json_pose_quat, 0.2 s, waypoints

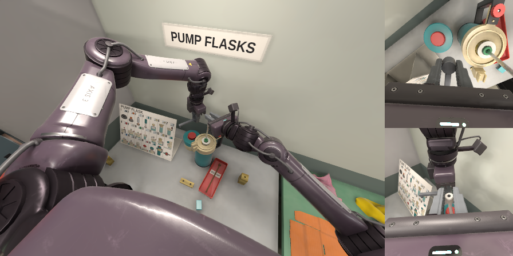R 527 124 439, 57 75 -34, 79 -61 1, 15. L 584 212 330, 1 0 -100, -61 -80 -1, 25. Camera 127 31 847, 58 26 -77, 40 -92 0
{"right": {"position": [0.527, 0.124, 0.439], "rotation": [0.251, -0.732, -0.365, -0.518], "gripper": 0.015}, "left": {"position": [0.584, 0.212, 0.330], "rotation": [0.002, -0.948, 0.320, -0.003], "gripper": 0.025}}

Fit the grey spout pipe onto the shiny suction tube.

{"right": {"position": [0.527, 0.124, 0.437], "rotation": [0.249, -0.734, -0.365, -0.515], "gripper": 0.009}, "left": {"position": [0.585, 0.212, 0.329], "gripper": 0.017}}
